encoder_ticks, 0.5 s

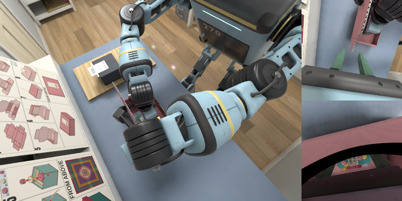R joints 119 4 -100 65 93 -80 73, 582 1 22, 0 0 -100, -21 -98 0, 88. L joints 127 3 -68 21 87 -104 -80, 679 126 211, -9 -25 -96, -98 19 4, 35. Torso joints 364. Camera 724 239 687, -28 -38 -88, -73 68 -6
3396,2096,911,2783,3104,1135,2873,88,3492,2077,1276,2283,3038,862,1141,35,364

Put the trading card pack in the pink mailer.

3395,2096,911,2783,3102,1136,2874,104,3492,2077,1276,2284,3038,862,1141,35,364
